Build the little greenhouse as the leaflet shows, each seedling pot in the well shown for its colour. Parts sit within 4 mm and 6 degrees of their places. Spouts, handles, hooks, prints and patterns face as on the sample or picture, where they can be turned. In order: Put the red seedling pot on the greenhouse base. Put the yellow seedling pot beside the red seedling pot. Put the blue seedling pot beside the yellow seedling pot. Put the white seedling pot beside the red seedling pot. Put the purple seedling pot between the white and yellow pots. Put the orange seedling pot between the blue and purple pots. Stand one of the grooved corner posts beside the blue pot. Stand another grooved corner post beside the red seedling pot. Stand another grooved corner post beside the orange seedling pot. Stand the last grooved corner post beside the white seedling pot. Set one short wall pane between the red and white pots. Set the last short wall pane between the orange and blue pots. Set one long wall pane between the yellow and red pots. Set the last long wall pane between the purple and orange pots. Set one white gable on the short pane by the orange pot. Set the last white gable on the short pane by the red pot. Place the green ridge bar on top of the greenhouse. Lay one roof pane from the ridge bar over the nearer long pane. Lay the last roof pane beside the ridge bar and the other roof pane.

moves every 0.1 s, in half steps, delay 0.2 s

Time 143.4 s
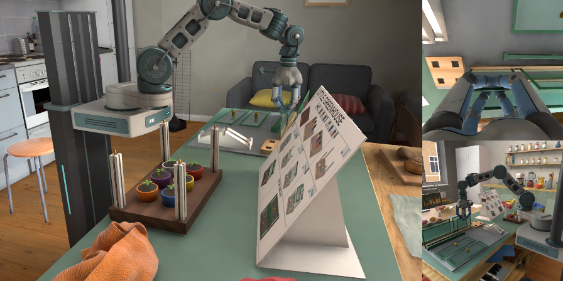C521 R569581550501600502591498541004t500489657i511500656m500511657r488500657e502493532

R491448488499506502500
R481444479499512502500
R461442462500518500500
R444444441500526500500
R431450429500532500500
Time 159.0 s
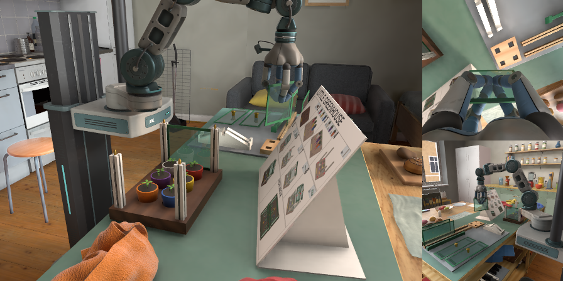C521 R552558497501600500600499497004t500488656i512500656m500511656r489500656e481483508

R436478408500532500500
R432478410500532500500e452494464
R431478412500532500500
R427480414499534502500
R427482417499534502500
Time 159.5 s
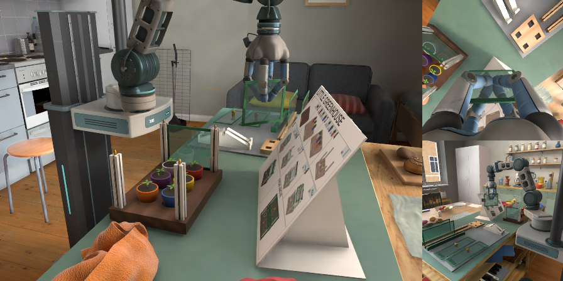C521 R536552472501600500595499468004t500488656i512500656m500511656r489500656e469480499

R423484419500532500500
R420486419500532500500
R418486420500530500500
R417486424499530502500
R416488426499530502500
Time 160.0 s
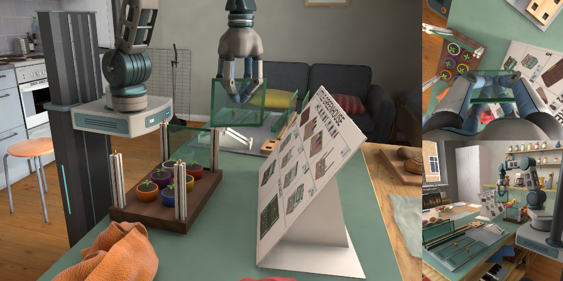C521 R516548450501600500581500441004t500488656i512500656m500511656r489500656e457478492

R414488427500528500500
R413490426500526500500
R413492426500524500500
R414494424499522502500e468512462
R416498426499520502500e470514460
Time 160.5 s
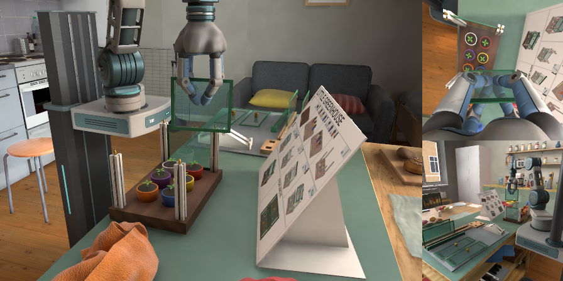C521 R494545430501600500563500422004t500488656i512500656m500511656r489500656e448478486

R421506432500518500500e473514463
R433514443500514500500
R454520461500510500500
R472522477
R490516490
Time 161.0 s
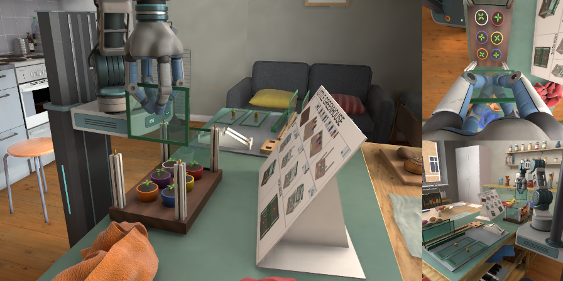C521 R473545412500600500549500413004t500488656i512500656m500511656r489500656e440481477

hold
hold
hold
R497508500
R494514501500502500500
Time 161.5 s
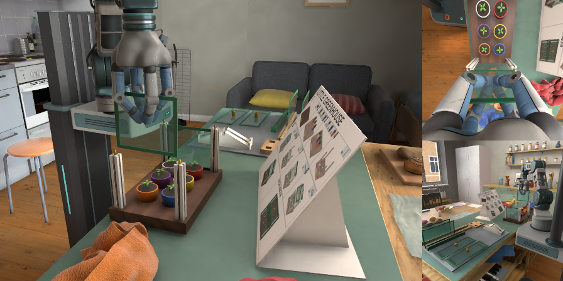C521 R469549409500600500547500412004t500488656i512500656m500511656r489500656e439482475

R494516501
R499514502
R503510500
R507506498
R506508499
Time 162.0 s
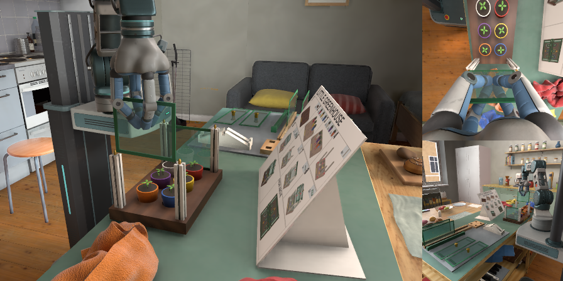C521 R468552409500600500546500411004t500488656i512500656m500511656r489500656e438482475

R503510500
R500508500
hold
hold
hold
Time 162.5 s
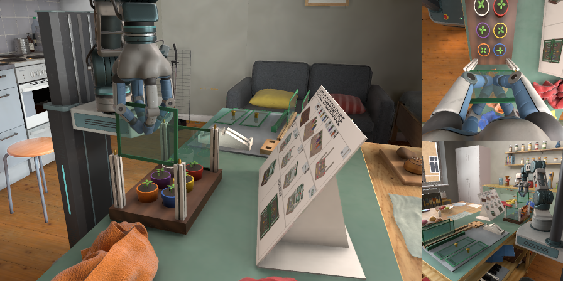C521 R469554409500600500546500411004t500488656i512500656m500511656r489500656e439483474

R496512502
R495528504498500499500
R495546504
R498562503496500499500
R499574502
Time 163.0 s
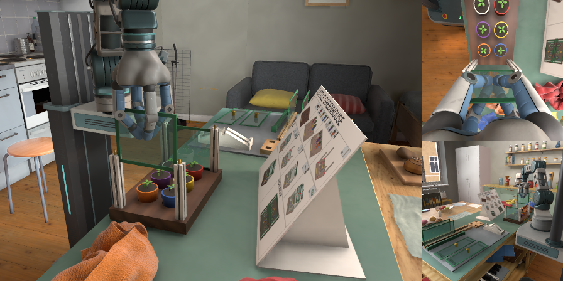C521 R468557409500600500546500411004t500488656i512500656m500511656r489500656e438483474

R499576502497500498500
R499564502
R500548500
R500540500
R500538500
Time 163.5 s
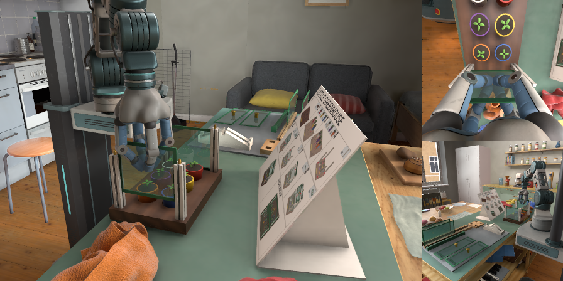C521 R468576409502600497546497411004t500488656i512500656m500511656r489500656e439484472

R500530500
R500520500
R500510500
hold
hold
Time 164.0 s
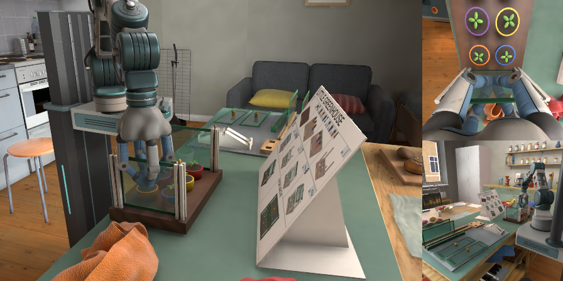C521 R468584409502600497546497411004t500488656i512500656m500511656r489500656e440486470

Rt500508496i486499492m499485491r515499491
Rt500503498i495500497m500495497r505500497
Rt500499500i501500500m500501500r499500500
Rt500497500i503500500m500503500r497500500
Rt500495500i505500500m500505500r495500500
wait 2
Rt500498500i502500500m500503500r497500500
Rt500498501i502500501m500503501r497500501
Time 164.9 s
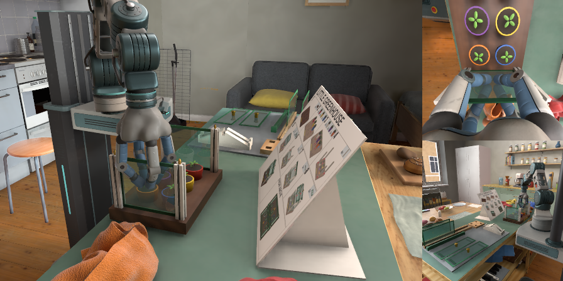C521 R468584409502600497546497411012t500484656i516500656m500515657r485500657e440486470

Rt500498501i502500501
Ri502500501m500502501
Rr499500500
Rr499500500
hold
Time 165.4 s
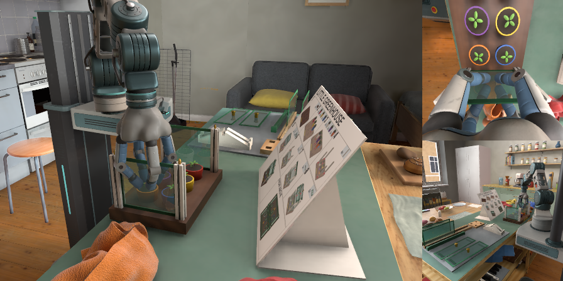C521 R468584409502600497546497411020t500480657i519500657m500519657r481500657e440486470

R500492500502500501500
R500478500505500504500
R500462500
R500448500
R500440500502500501500
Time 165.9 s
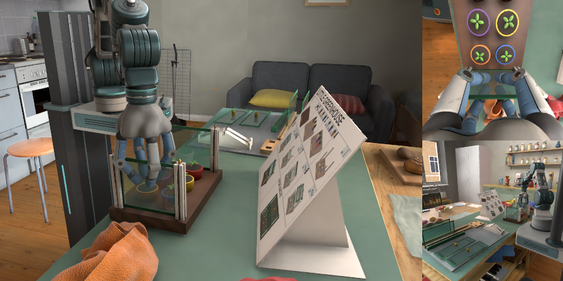C521 R468581409500600499546499411021t500480657i520500657m500520658r480500657e440486470

R500440500
R505444506500498500500t500497500i503500500m500503500r498500500
R511448518500496500500
R524454538500492500500m500502500r498500500e496484529
R541464560502490501500
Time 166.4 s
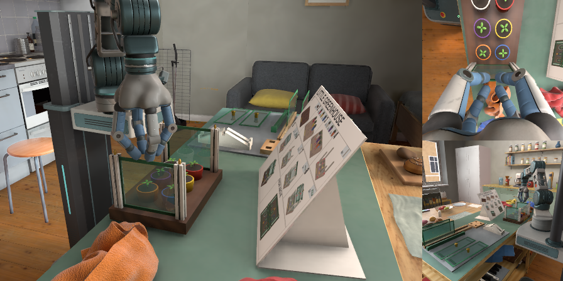C521 R468566410500600500547499412023t500479657i521500657m500521658r479500657e439483474

R549474578502486501500
R558482590500484500500
R560490594500482500500
R562496595503480500500
R562500595503480500500
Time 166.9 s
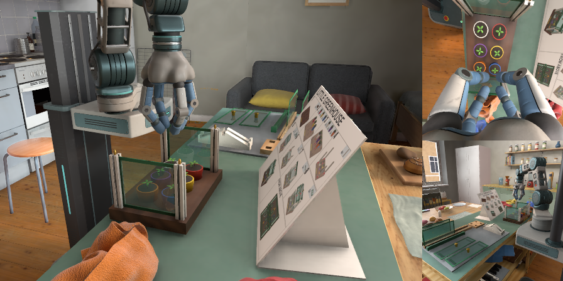C521 R480558428500600499557499418026t500477657i523500657m500522658r478500658e440478485

R562500595500478500500
R562500595500478500500
R562502595503476500500
R563504593503476500500e512498521
R560502594500474500500
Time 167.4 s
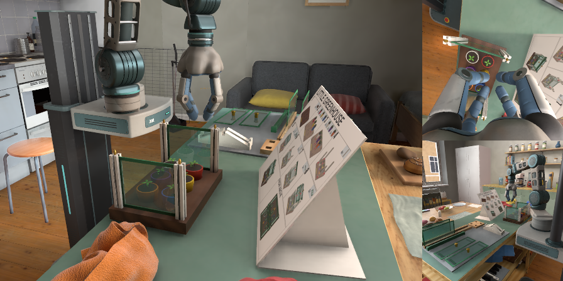C521 R495558451500600499570499429026t500477657i523500657m500522658r478500658e442474497

R560500594500474500500
R562502595503474500500
R562504595503472500500
R560502594500472500500
R562500595500472500500
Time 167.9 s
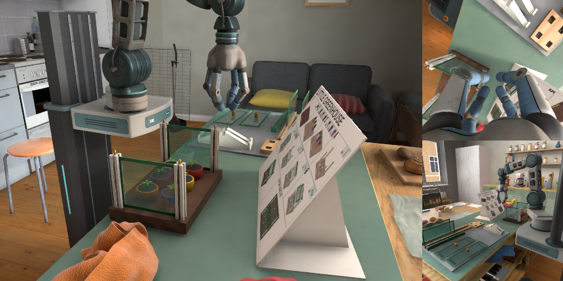C521 R512559478500600500586500449026t500477657i523500657m500522658r478500658e447474504

R563502593501472498500
R563502593501472498500
R560502594500472500500
R562502595500472500500
R562502595501472498500
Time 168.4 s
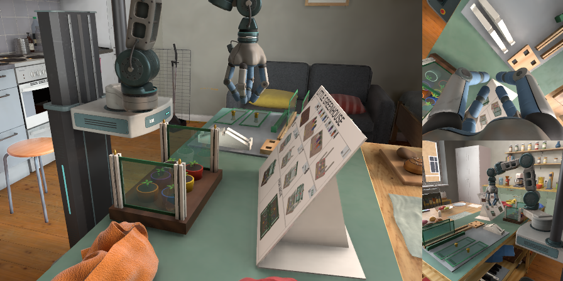C521 R529559503500600500596500472026t500477657i523500657m500522658r478500658e458474510

R560502594501472498500
R560502594500472500500
R560502594500474500500
R560502594500476500500
R562502595501476498500
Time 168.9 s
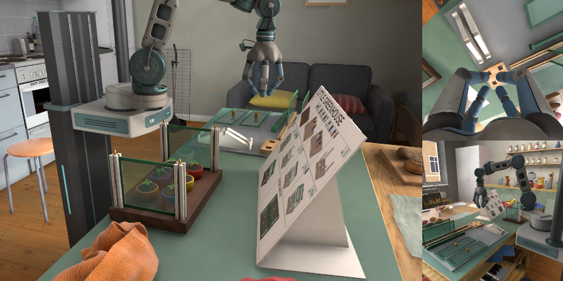C521 R545560528500600499600500497026t500477657i523500657m500522658r478500658e473477519

R562502595501476498500e563528546
R562502595501476498500
R560502594500476500500
R561504592500478500500
R562506595501480498500
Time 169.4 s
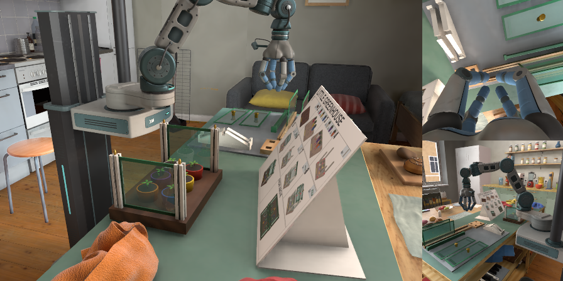C521 R559560550500600500599500517026t500477657i523500657m500522658r478500658e490483532

R561508592501482498500
R560512594500482497500
R556522589500484497500
R549528578501488498500
R539532556501492498500
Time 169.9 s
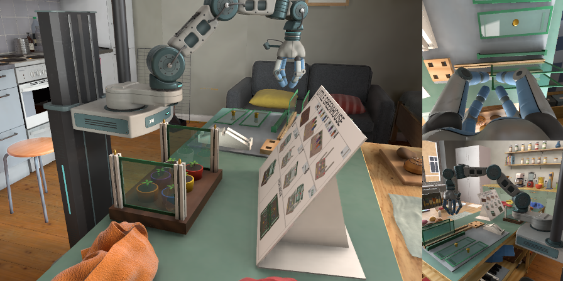C521 R575562575499600500594501535026t500477657i523500657m500522658r478500658e508494550

R524534532
R509526514501498498500
R502512504
hold
hold
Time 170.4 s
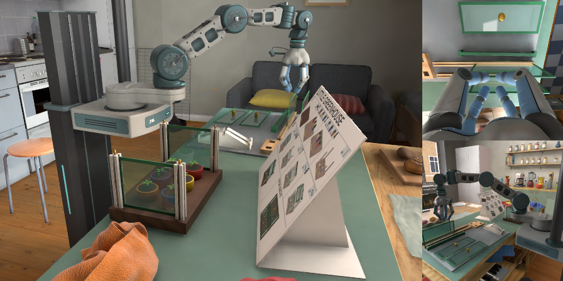C521 R584570588500600500591500541026t500477657i523500657m500522658r478500658e517504561

hold
R502506507
R505516514
R508528526501500498500
R512536531
R512538534503500500500
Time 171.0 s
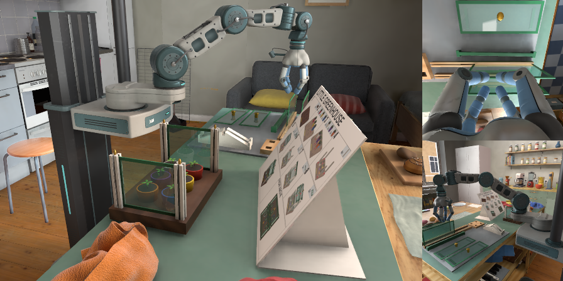C521 R584572589500600501591500541026t500477657i523500657m500522658r478500658e517505562

R512538534
R511530525501500498500
R506520519
R501508508
R498502503
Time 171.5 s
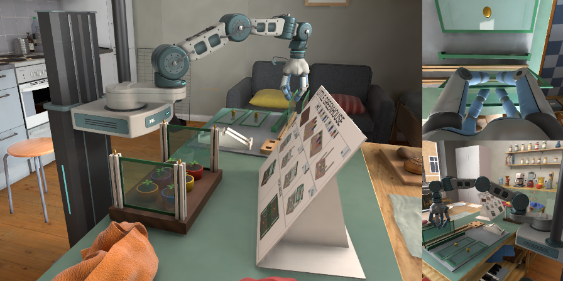C521 R587581598500600502591499541026t500477657i523500657m500522658r478500658e520512568

hold
hold
hold
Rt500504500i496500500m500495500r505500500
hold
Rt500504500i496500500m500495500r505500500
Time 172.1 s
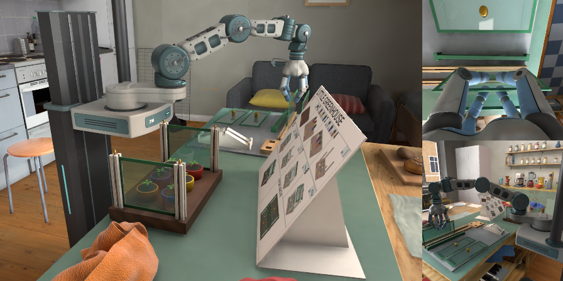C521 R587582599501600502591498541026t500477657i523500657m500522658r478500658e520512568

Rt500504500i495500500m500495500r505500500
Rt500504500i495500500m500495500r505500500
Rt500504500i495500500m500495500r505500500
Rt500504500i495500500m500494500r505500500
Rt500504500i495500500m500494500r506500500
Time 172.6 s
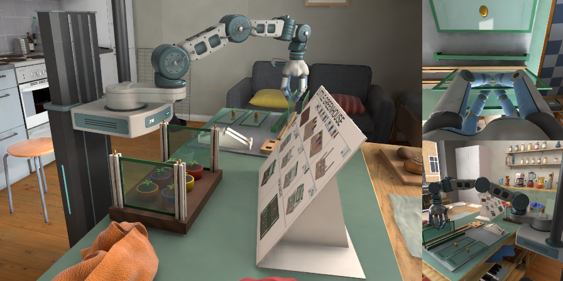C521 R587582599501600502591498541013t500483657i517500657m500515658r485500658e520512568

Rt500502498i495500497m500495497r505500497
Rt500507495i487500492m500487491r514500491
Rt500513492i479500487m500479486r521500486
Rt500513493i479500487m500478486r521500486
Rm500479487
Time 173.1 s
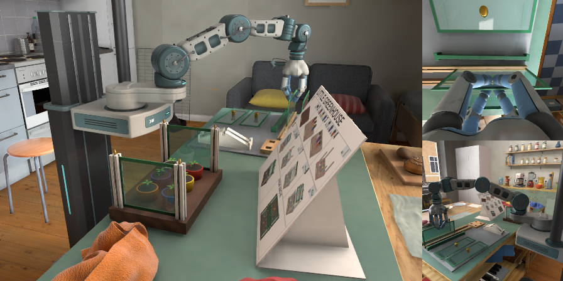C521 R587582599501600502591498541007t500486657i513500657m500512658r488500658e520512568

hold
Rt500511494
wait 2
R500486500497500500500
R500470500496500502500
R499458502
R497454498
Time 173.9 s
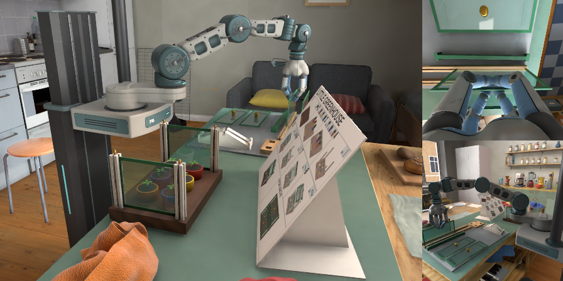C521 R587581599501600501591499541004t500488656i512500656m500511657r489500657e520512569

R493452485
R484452471
R472454447e473452448
R458456425
R449462408
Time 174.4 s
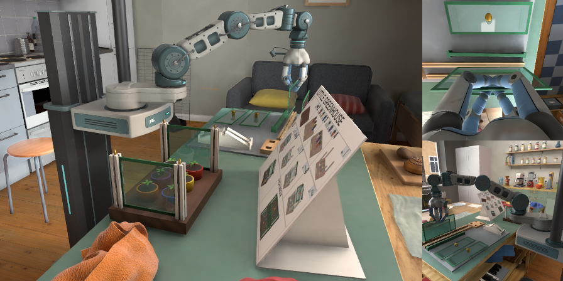C521 R586570596500600500591500541004t500488656i512500656m500511657r489500657e519508568

R444468404
R444474404
R446476401499498502500
R446476401
R443478401
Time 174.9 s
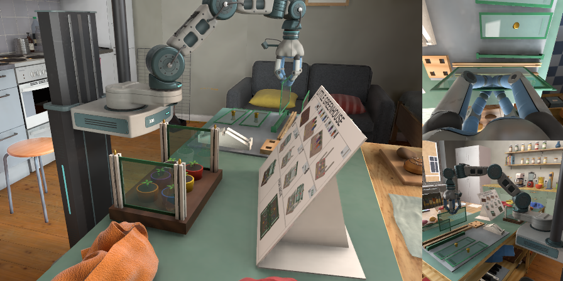C521 R573561574501600500591499541004t500488656i512500656m500511657r489500657e505492548

R443478401
R445478400
R446478401
R445480403499498502500
R446480401e441486445
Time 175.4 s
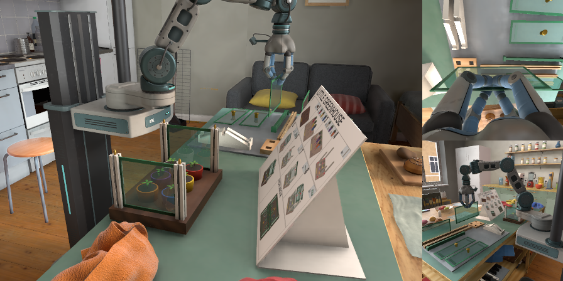C521 R559555548501600500591499542004t500488656i512500656m500511657r489500657e488481530

R446478401
R445478400502498501500
R445478403
R445478403
R446478401499500502500
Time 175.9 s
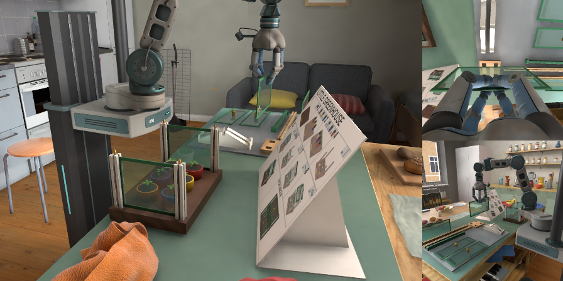C521 R544550522501600500590499543004t500488656i512500656m500511657r489500657e472477516

R446480401499498502500
R446480401
R443480401
R445478403
R445478403
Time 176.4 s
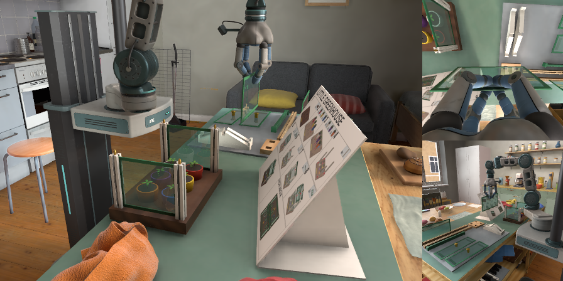C521 R531545498500600500589500545004t500488656i512500656m500511657r489500657e459475508

R446480401499498502500
R446480401
R445480403
R445482403
R446484401
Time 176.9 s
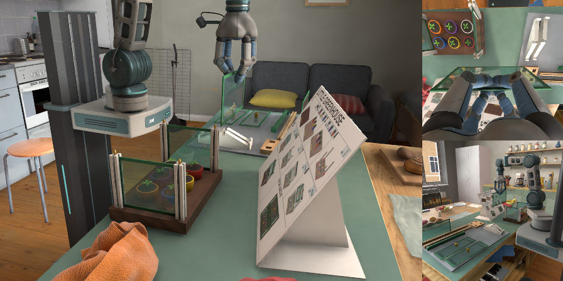C521 R517540472500600500589500546004t500488656i512500656m500511657r489500657e451475501

R446488401498498499500
R447496404
R453508416
R462518430e493514462
R476524455e493512472
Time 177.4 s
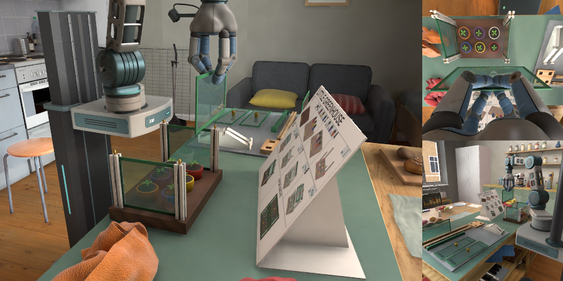C521 R501536444500600500588500547004t500488656i512500656m500511657r489500657e447476492

R486526475
R496518492
Rt500510495i480500487m500479486
hold
hold
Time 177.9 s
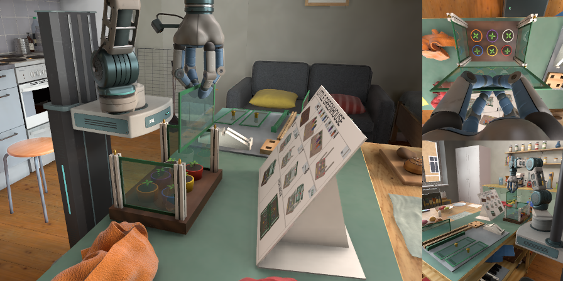C521 R495541433500600500588500547004t500488656i512500656m500511657r489500657e446479486

R503506500
R504514501
R504516501
R502514501
R500512503
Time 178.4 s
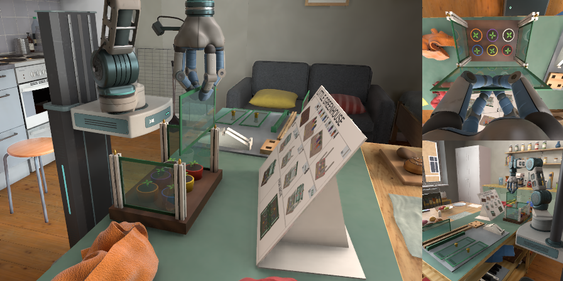C521 R495542433500600500588500547004t500488656i512500656m500511657r489500657e446479486

R501510506
R501510506
R500510503
R500508500
hold
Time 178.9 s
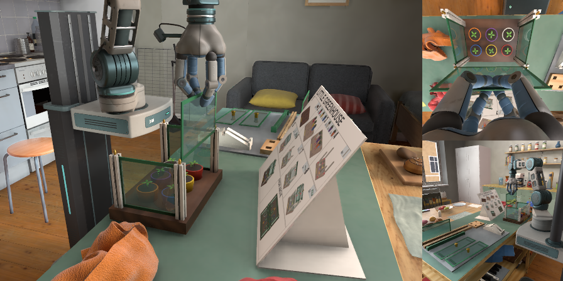C521 R496546434500600500588500547004t500488656i512500656m500511657r489500657e446479486

hold
hold
R498510499
R498524496
R496546495
R498562496
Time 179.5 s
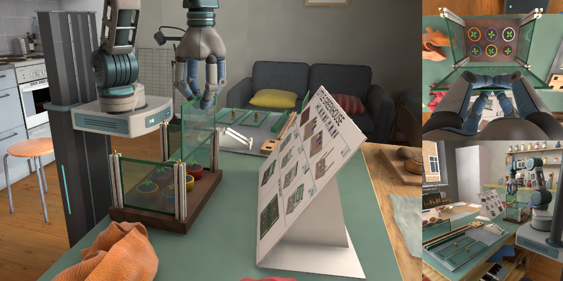C521 R496547434500600500588500547004t500488656i512500656m500511657r489500657e446479486

R498574499
R498576499500500500500
R498564499
R500548500
R500540500
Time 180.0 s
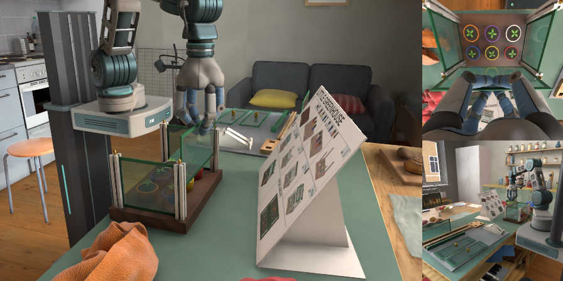C521 R495562433500600500588500547004t500488656i512500656m500511657r489500657e447481483

R500536500
R500530500
R500522500
hold
R500502500
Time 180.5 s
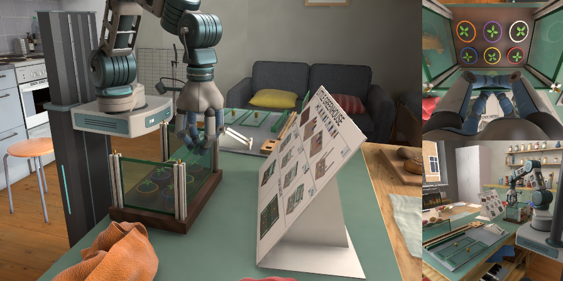C521 R495575433500600500588500547004t500488656i512500656m500511657r489500657e449482481

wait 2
Rt500505497i490500494m500489494r511500494
Rt500501500i500500501m500499500r499500500
Rt500498500i502500500m500502500r498500500
Rt500496500i504500500m500504500r496500500
Rt500495499i504500499m500504499r496500499
Rt500496500
Rt500499500i502500500r498500500
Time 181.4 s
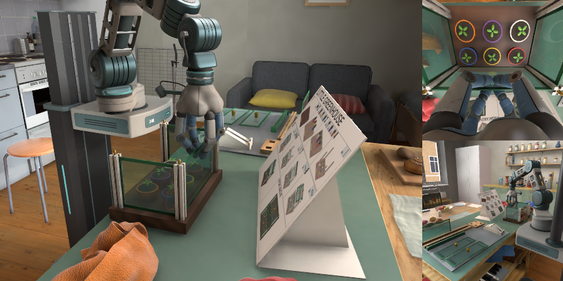C521 R495577433500600500588500547009t500485656i514500657m500513657r486500657e450483481

Rt500499501i502500501m500504501r496500501
Rt500499501i503500501m500504501
Rt500498501
hold
Rm500501500r499500500
hold
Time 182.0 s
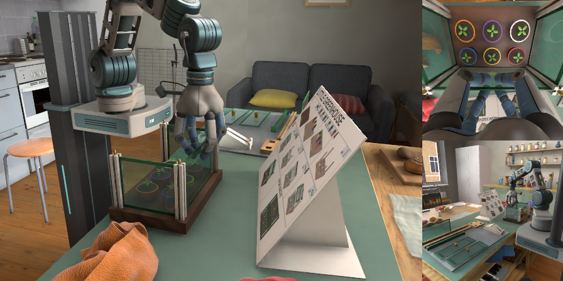C521 R495577433500600500588500547019t500481657i519500657m500519657r481500657e450483481

hold
hold
hold
R500484500
R500468500
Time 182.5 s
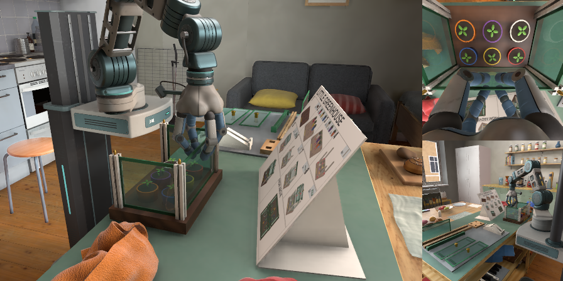C521 R495577433500600500588500547021t500480657i520500657m500520657r480500657e450483481

R500452500
R502446504t500497500i503500500m500503500r497500500
R511448518
R523454537
R539464558498500499500
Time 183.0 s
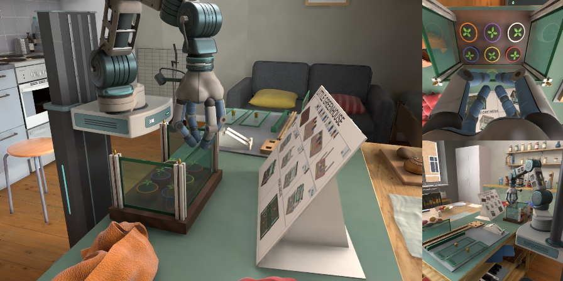C521 R495568433500600500588500547022t500480657i520500657m500521657r480500657e448481483

R550472577
R558482590498500499500e508490536
R563490593
R563494593500502497500
R563498596500502497500
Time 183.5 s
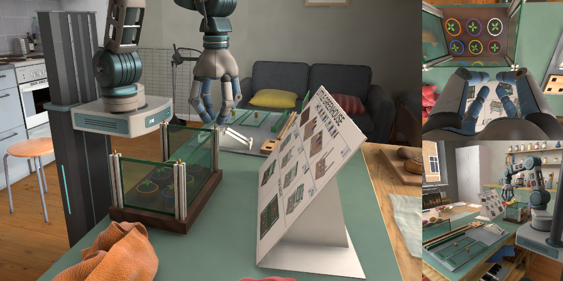C521 R506559449501600498589500546027t500477657i523500657m500523657r477500657e449477492

R562500595500500497500
R562502595500500497500
R563502593499500494500
R562502595
R562502595498502496500
